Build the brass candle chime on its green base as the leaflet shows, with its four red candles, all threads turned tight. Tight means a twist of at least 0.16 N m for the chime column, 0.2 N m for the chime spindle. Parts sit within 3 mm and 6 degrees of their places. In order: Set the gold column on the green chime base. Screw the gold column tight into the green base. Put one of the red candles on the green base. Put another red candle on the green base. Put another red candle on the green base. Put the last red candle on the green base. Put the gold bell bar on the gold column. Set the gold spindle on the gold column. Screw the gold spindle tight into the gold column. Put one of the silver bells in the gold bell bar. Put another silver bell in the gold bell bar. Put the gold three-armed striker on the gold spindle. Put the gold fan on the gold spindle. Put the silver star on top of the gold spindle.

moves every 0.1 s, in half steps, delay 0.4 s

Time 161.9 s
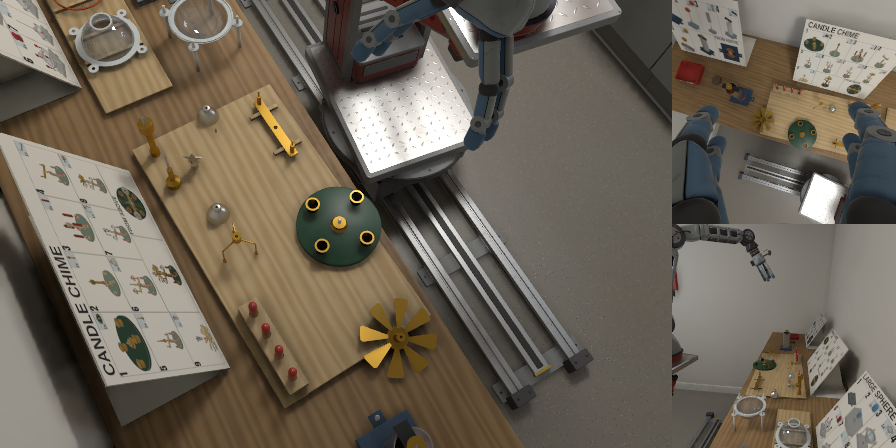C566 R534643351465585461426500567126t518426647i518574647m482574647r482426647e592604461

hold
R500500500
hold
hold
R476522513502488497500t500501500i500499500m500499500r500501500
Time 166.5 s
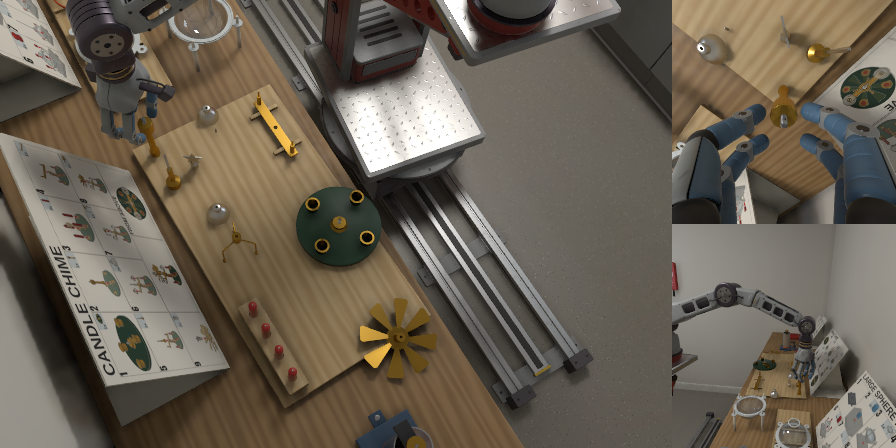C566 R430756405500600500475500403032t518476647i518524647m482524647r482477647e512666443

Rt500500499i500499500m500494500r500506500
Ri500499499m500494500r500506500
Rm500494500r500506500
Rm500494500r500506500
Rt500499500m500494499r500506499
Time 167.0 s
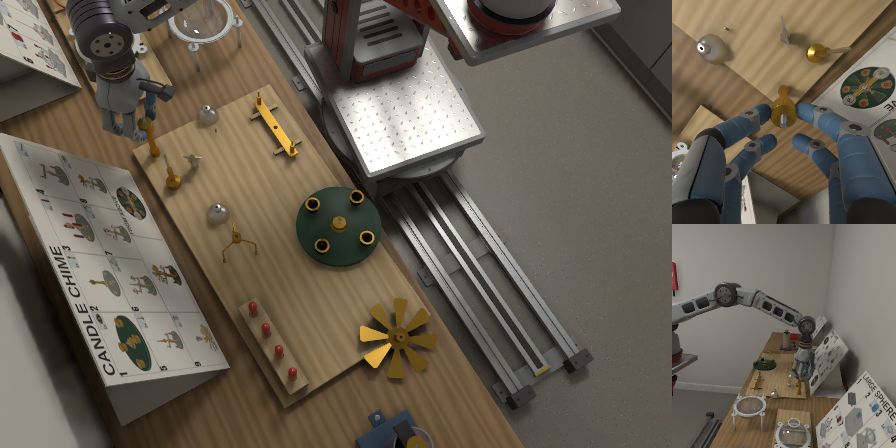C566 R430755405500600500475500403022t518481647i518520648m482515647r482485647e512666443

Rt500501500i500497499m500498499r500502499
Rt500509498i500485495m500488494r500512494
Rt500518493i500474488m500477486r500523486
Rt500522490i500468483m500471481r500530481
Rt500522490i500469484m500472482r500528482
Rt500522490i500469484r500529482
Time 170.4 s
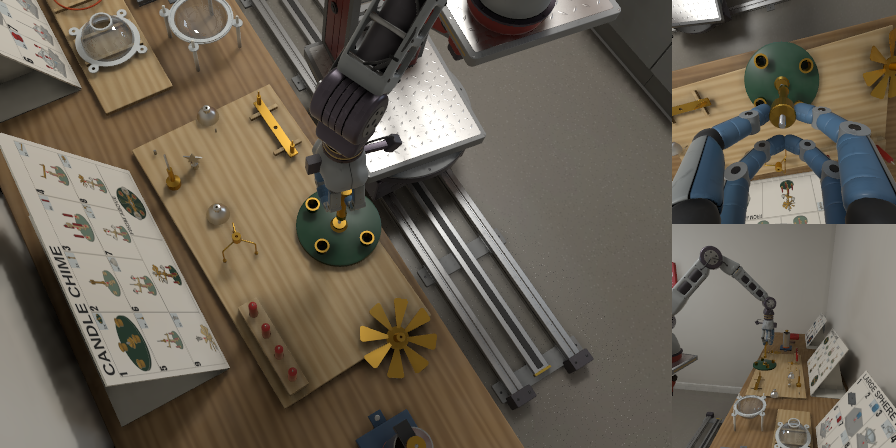C566 R517742368500600500535500406019t518481646i518517646m482505645r482496645e562625430

R499522504
R500518503
hold
R500502500
hold
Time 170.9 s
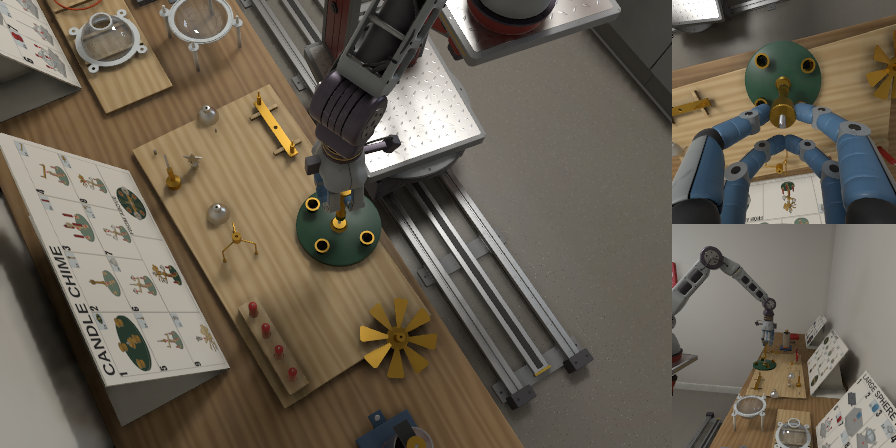C566 R517744369500600500535501406019t518481646i518517646m482505645r482496645e561625429

hold
hold
R500504500
R500508500
R500510500
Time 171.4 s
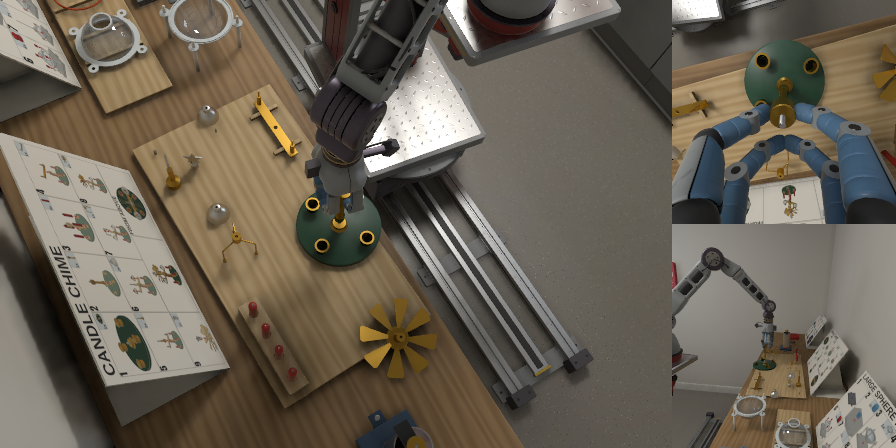C566 R517747369499600501535501406019t518481646i518517646m482505645r482496645e561626428

R500510500
R500510500
R500510500
R500498500
hold
R499498502
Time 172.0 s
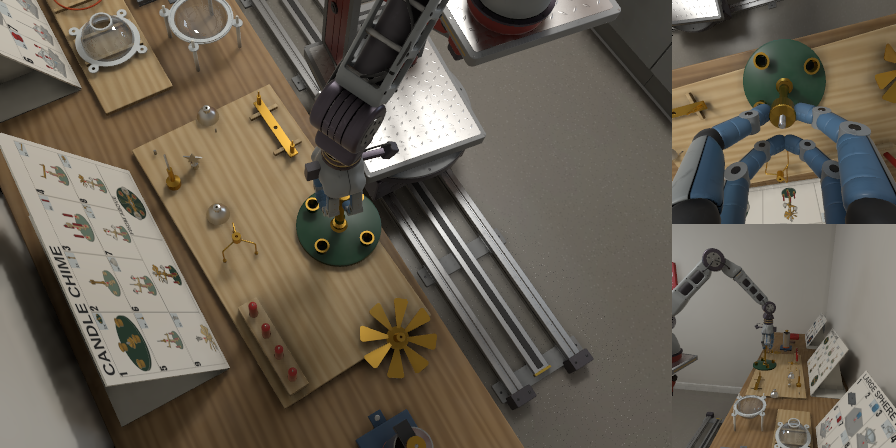C566 R517749369500600501535501406019t518481646i518517646m482505645r482496645e560627428

hold
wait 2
R497498508500546500500
R496498517500594500500
R499498519500614500500
R502498518501616498500
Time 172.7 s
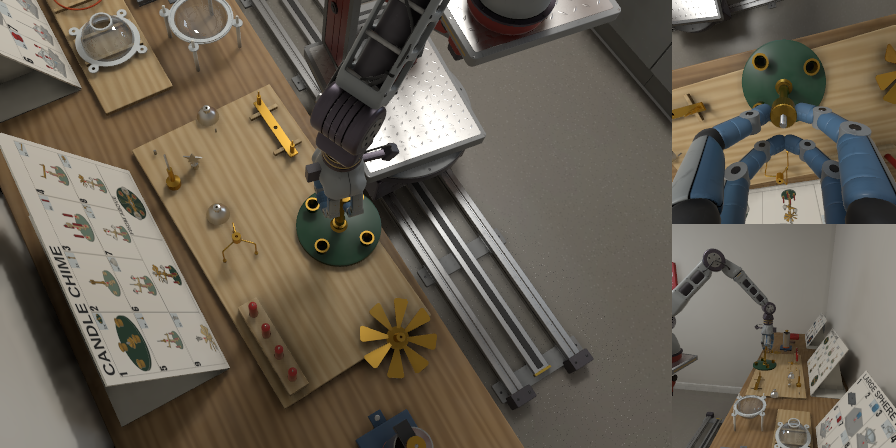C566 R517749369500600501535501406019t519482646i518517646m482505645r482496645e560627427

R504498518501616498500
R507498515500614500500
R511498513500614500500
R513498509500616500500
R513498506500616500500
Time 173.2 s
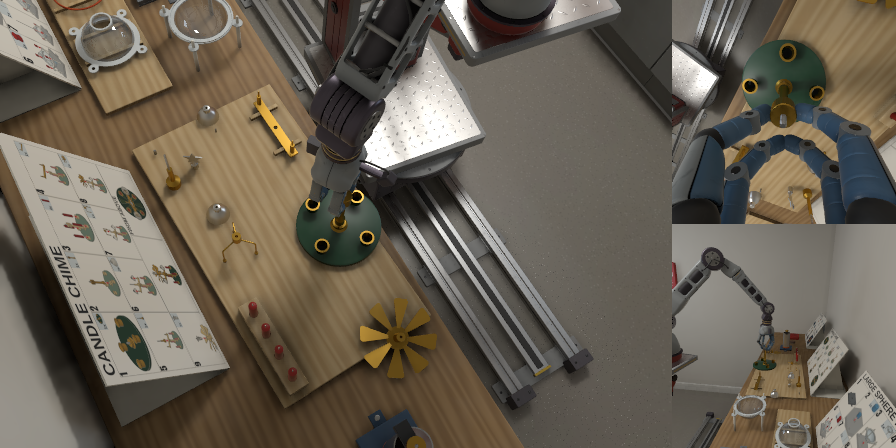C566 R517750373500600501450501414019t519482646i518517646m482505645r482496645e560626429

R515498503500616500500
R514498500500616500500
R515498496500616500500
R513498492500616500500
R510498490500616500500
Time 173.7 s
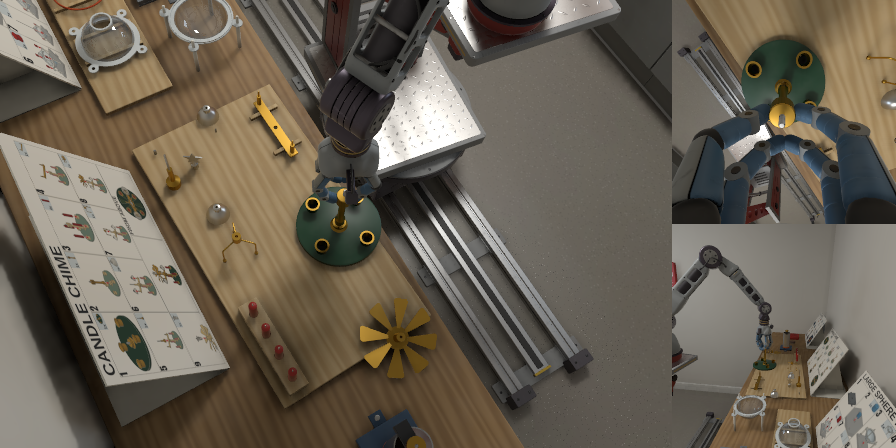C566 R521750375500600500400500503019t519481646i518516646m482505645r482496645e562624431

R506498487500616500500i500471485r500528482
R505498486500616500500
R500498486500616500500
R498500486500608500500t500518493i500477490m500478488r500522488
R497500490500568500500t500506498i500492497m500492496r500508496
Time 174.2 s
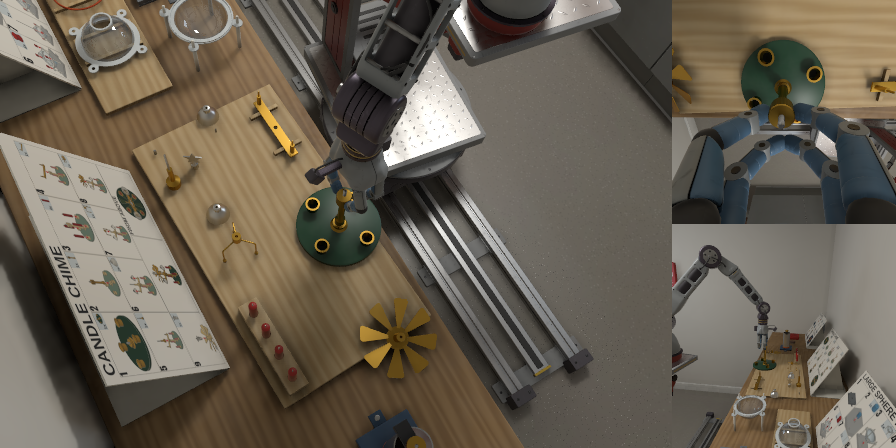C566 R525750373501600500455500589019t518481646i518516646m482505645r482496645e564624430

R497500498500526500500t500499500i500500501m500500501r500499500
Ri500501500m500501500
R499500502t500499500
Ri500501499m500501499r500500499
Rt500498499i500503499m500502499r500498499
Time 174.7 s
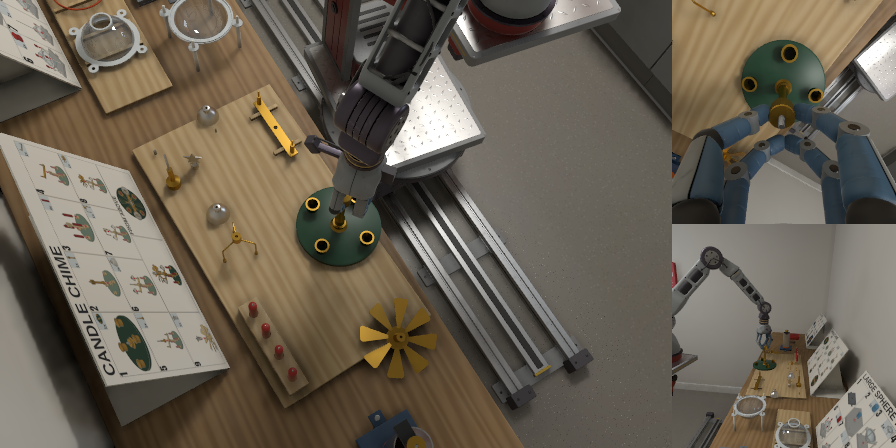C566 R525750369500600500536500593021t518480646i518517646m482506645r482495646e564625428

Rt500493500i500506500m500509500r500492500
Rt501491500i500507500m500514501r500486501
Rt501494500i500505500m500515501r500484501
Rt500499500i500502500
Rt500502500
Rt500503501
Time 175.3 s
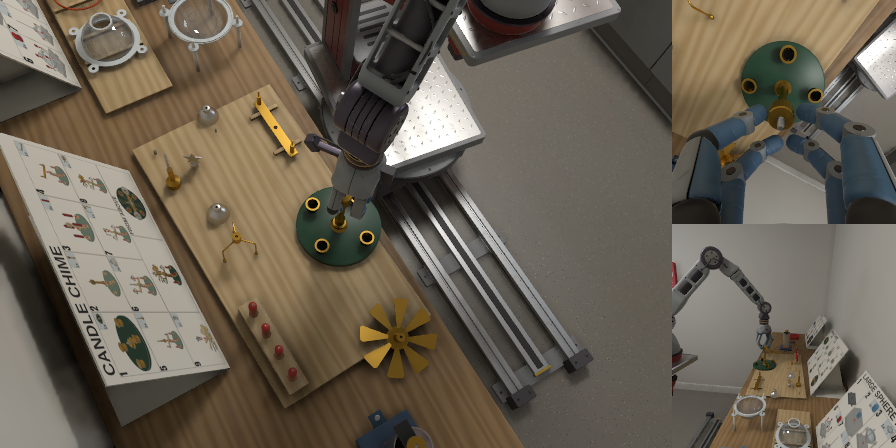C566 R525750370500600500537500593031t518474646i518521646m482512645r482489645e564625428

Rt500503501
Rt500503500
hold
R500500500500492500500
R500500507499452502500
R501500513499410502500
R500500517500390500500
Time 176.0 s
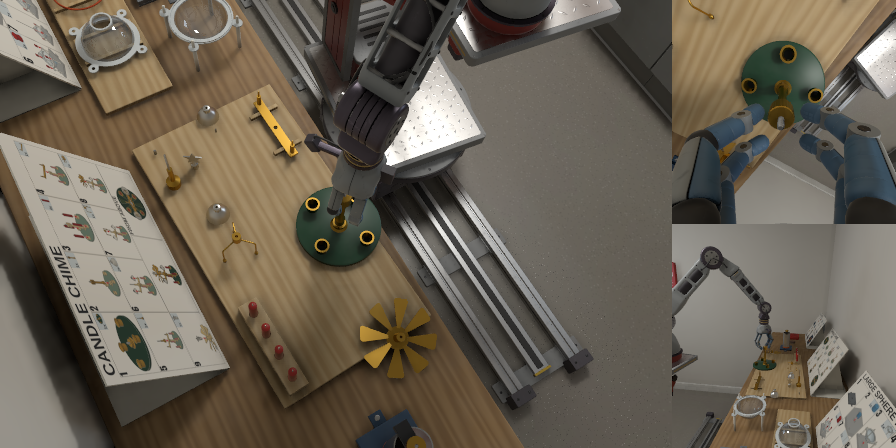C566 R525750369500600500537500593035t519474647i518525646m482524646r482475646e564625428

R496500517502386501500
R491500516502386501500
R488500514500386500500
R487500511500386500500
R485500507500386500500
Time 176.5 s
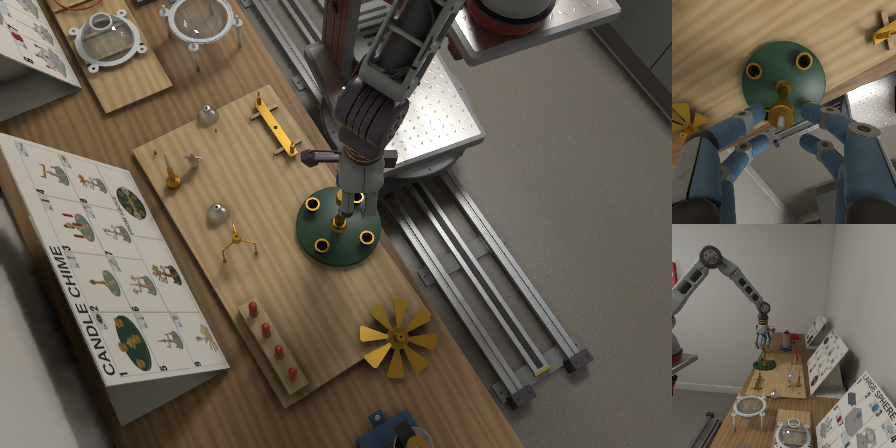C566 R525750372500600499482501598034t519475646i518525646m482524646r482475646e564624430

R483500503500386500500
R483500500500386500500
R483500496500384500500
R485500494500384500500
R487500491500386500500
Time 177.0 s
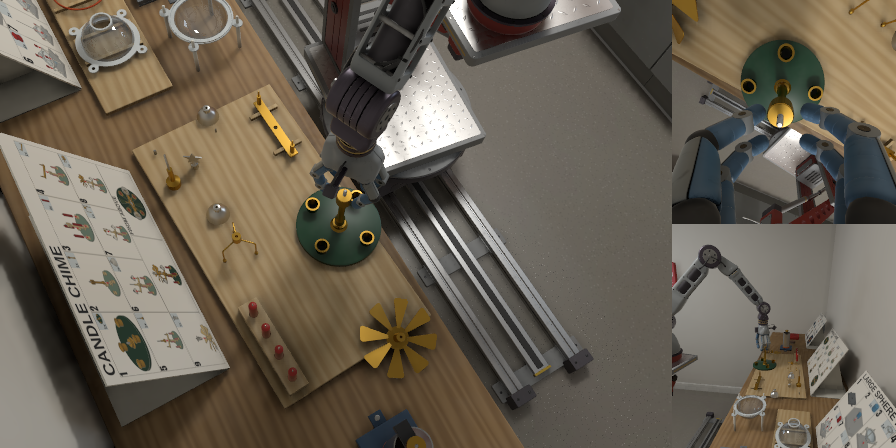C566 R522750375500600500405500531034t519475646i518525646m482524646r482475646e562624431

R489500487500386500500
R493500485500386500500
R494500484499386502500
R498502482499386502500
R503500482500386500500
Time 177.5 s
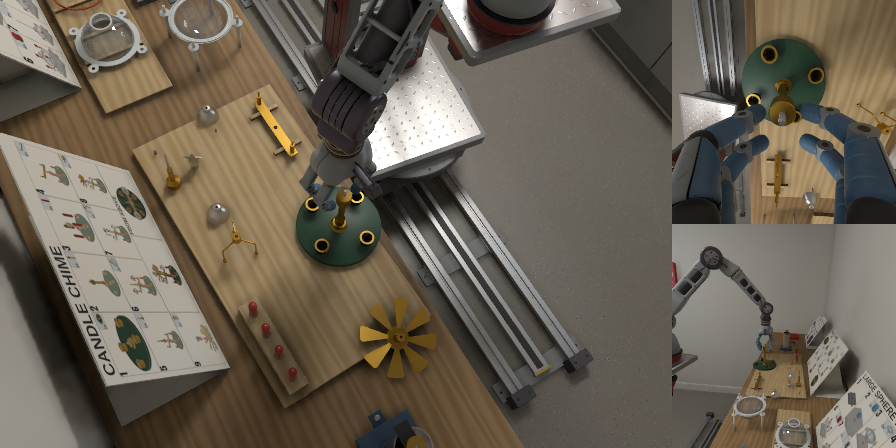C566 R518749374501600501428501431034t519475646i518525646m482524646r482475646e560625430

R506500485502386501500
R509500487500386500500
R513500489500386500500
R514500490500386500500
R516500494500384500500
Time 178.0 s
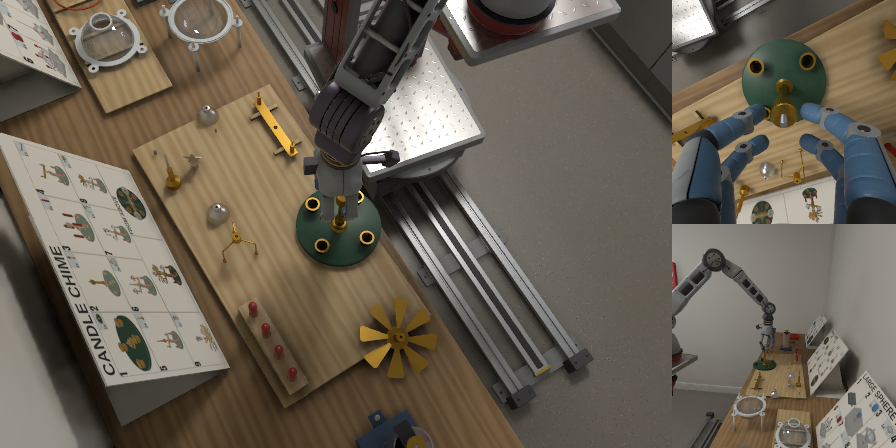C566 R517750369500600501526501404034t519475646i518525646m482524646r482475646e560627427

R517500497500386500500
R516498502499386502500
R515500503499394502500
R509500504500434500500
R504500501501476498500
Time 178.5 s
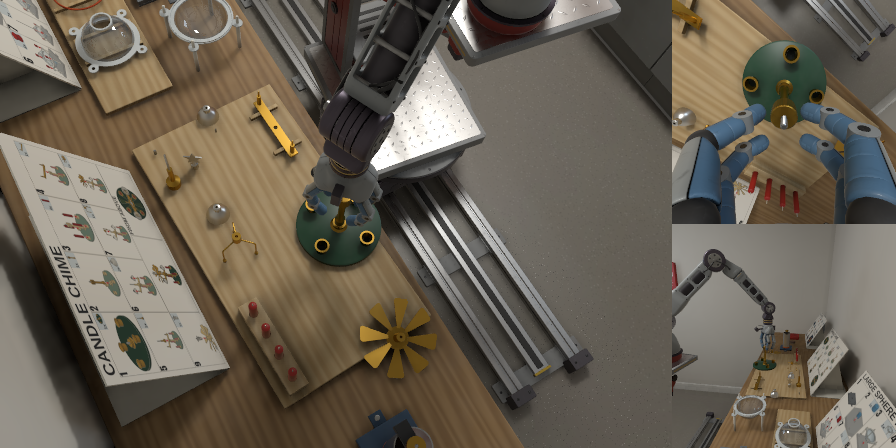C566 R520750367499600501597501478034t519475646i518525646m482524646r482475646e561627426

hold
R500500500500500500500
hold
R501502498
R501502496t500501500m500499500
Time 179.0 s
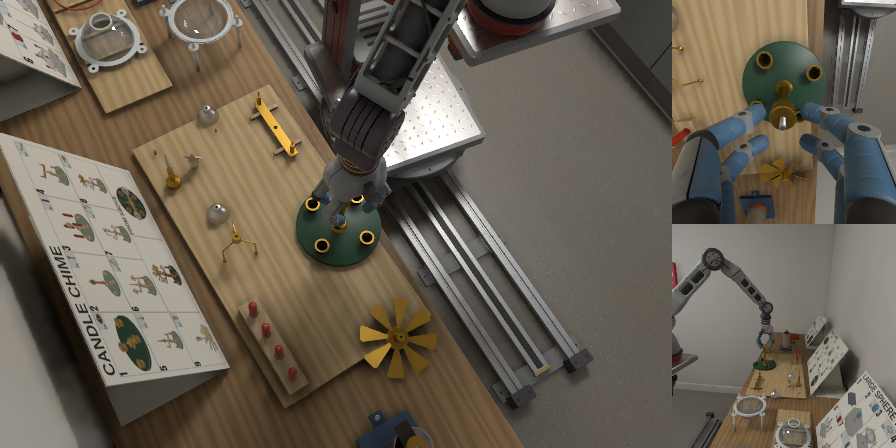C566 R523749367500600500588501548034t519475646i518525646m482524646r482475646e563626427

Rt500505500i500496500m500496500r500504500
Rt500508500i500492500m500492500r500508500
Rt500507500m500494500
Rt500505498i500492498m500492498r500508498
Rt500513495i500481493m500482493r500518493
Rt500521490i500470485m500473486r500527486
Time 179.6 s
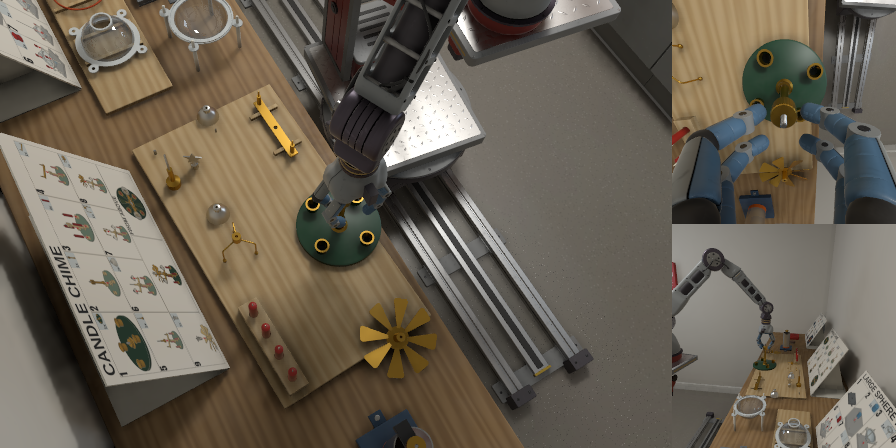C566 R523750366499600500588501548032t519476646i518524646m482524646r482476646e563626426

Rt500521490i500470485m500476487
R498500499500508500500t500523490i500469484m500482491r500517491
R492498497500548500500i500469485
R488498496500590500500
R484500498500610500500
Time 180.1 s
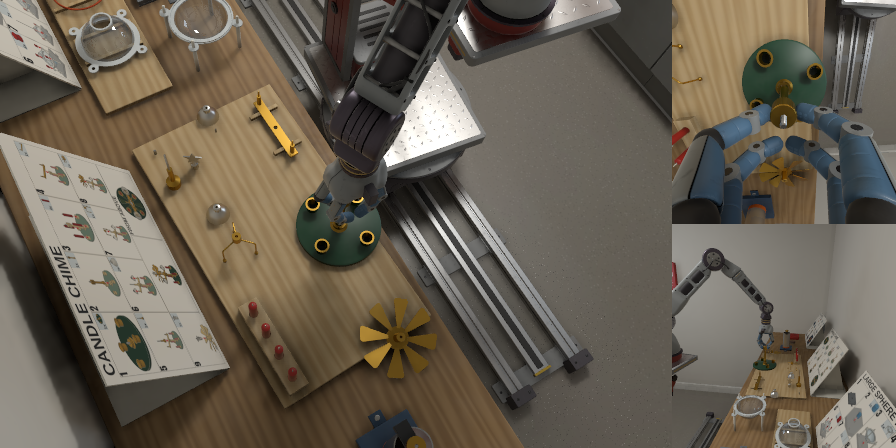C566 R523750367500600500588501548020t519482646i518518646m482506641r482494641e563626426

R482500502500612500500
R484498506498614499500
R484500508498614499500
R487500511500614500500
R491500513500614500500
